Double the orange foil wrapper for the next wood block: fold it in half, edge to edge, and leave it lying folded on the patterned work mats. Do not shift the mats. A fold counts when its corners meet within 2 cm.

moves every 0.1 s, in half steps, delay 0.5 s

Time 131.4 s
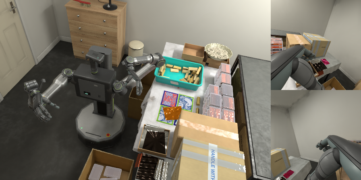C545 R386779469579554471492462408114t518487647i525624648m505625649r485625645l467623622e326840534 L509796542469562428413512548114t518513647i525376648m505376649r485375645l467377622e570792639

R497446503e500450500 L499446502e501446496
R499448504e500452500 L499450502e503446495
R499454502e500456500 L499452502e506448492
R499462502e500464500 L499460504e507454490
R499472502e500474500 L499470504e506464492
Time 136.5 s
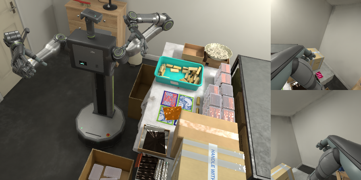C545 R386686469579554471492462408114t518487647i525624648m505625649r485625645l467623622e326747534 L510703542469562428413512548114t518513647i525376648m505376649r485375645l467377622e570700640

hold
L497492505
hold
hold
R499496504
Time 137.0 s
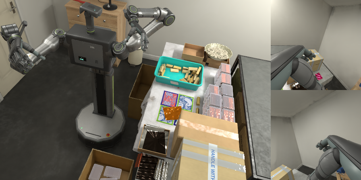C545 R386677469579554471492462408114t518487647i525624648m505625649r485625645l467623622e326738534 L510694542469562428413512548114t518513647i525376648m505376649r485375645l467377622e571690638

R499496504 Li499500500m500504500
Li497500500m500528496r500518501l500506503
Li495500500m501560475r500551490l502532507
Li494500500m502561452r502573456l508568489
Lm502539449r503555438l508569456
Lm502514469r502523448l505540444
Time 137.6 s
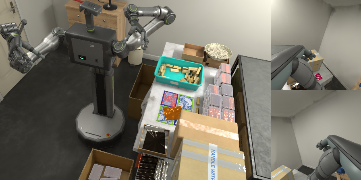C545 R386675469579554471492462408114t518487647i525624648m505625649r485625645l467623622e326736534 L510692542469562428413512548114t518513647i525376648m505376649r485375645l467377622e571688638

hold
Lm500502494l500499488
Lr500500498l501500498
Lm500500496l501500498
L496500501501500502500l500499497
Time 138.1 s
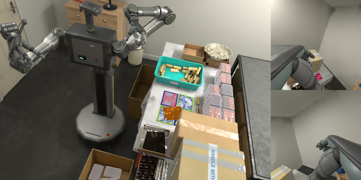C545 R386675469579554471492462408114t518487647i525624648m505625649r485625645l467623622e326736534 L510692542469562428413512548085t518513647i519377648m506444604r487450604l474446611e571688638

L493502498503502503500l500499498
L490508495505502505500
L487512489509504508500
L483518484512504511500
L480522481515506515500
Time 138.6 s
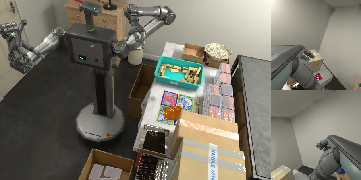C545 R386675469579554471492462408114t518487647i525624648m505625649r485625645l467623622e326736534 L510692542469562428413512548083t518513647i518376648m507448589r488452579l475455573e571688638

L479528477517506516500
L476532476520506519500
L474536474523506521500
L469540473526506524500
L467544472529506527500
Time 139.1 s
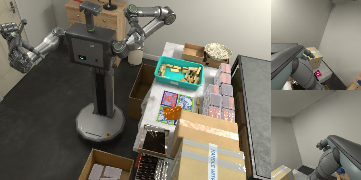C545 R386675469579554471492462408114t518487647i525624648m505625649r485625645l467623622e326736534 L508694540465564432413506550083t518513647i518376648m507448588r488452579l474454571e571686635

L465550471531504529500
L465552471534504532500
L463556471537502533500
L461558472540502537500
L461562474542500538500
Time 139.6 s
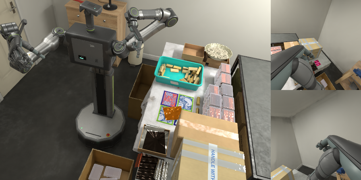C545 R386675469579555471492462408114t518487647i525624648m505625649r485625645l467623622e326736534 L502702535454568443416487553083t518513647i518376648m507448588r488452579l474454571e574684624

L462562476545498539500
L462564477547494541500
L465564479549492542500
L463562481552490543500
L466562483554488543500
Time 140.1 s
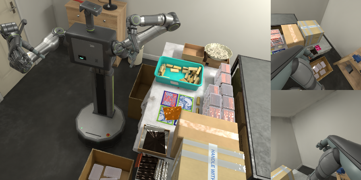C545 R386675469579555471492462408114t518487647i525624648m505625649r485625645l467623622e326736534 L494713529437567462424455547083t518513647i518376648m507448588r488452579l474454571e576685608

L470562484556484542500
L473562485558482542500
L477560486558480542500e521578434
L483560484560478541500e522588440
L487560483560476543500e524602439
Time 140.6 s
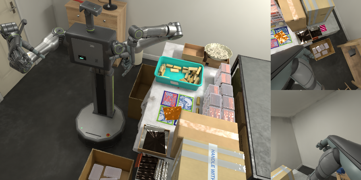C545 R386675469579555471492462408114t518487647i525624648m505625649r485625645l467623622e326736534 L485726524419555481441422523083t518513647i518376648m507448588r488452579l474454571e581693588

L491560482562474541500
L496558485563474540500
L500558485563472538500
L504558484562472536500
L508558483562472534500
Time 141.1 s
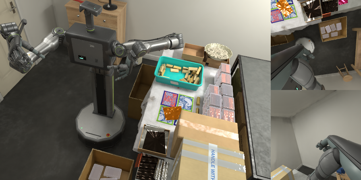C545 R386675469579554471492462408114t518487647i525624648m505625649r485625645l467623622e326736534 L479738520407535489468407481083t518513647i518376648m507448588r488452579l474454571e584706575

L512558482560470535500
L518560482559470533500
L520560484559470531500
L525560485556472530500
L525560487556472528500
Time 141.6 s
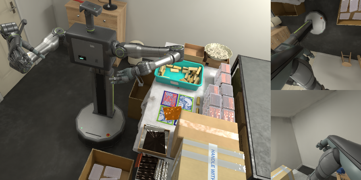C545 R386675469579555471492462408114t518487647i525624648m505625649r485625645l467623622e326736534 L477750515403514481502422437083t518513647i518376648m507448588r488452579l474454571e588724569

L528560488553474526500
L530560489551474525500
L531558491548474524500
L531556493544476523500
L530554496541478519500
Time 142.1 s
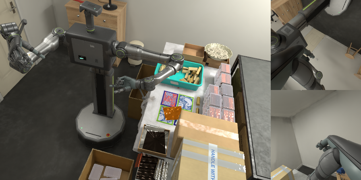C545 R386675469579555471492462408114t518487647i525624648m505625649r485625645l467623622e326736534 L481763509407503464532460414083t518513647i518376648m507448588r488452579l474454571e591745571

L530552498538480518500
L529548498534480517500
L527544501532482516500
L523538502527484513500
L521534502524488510500
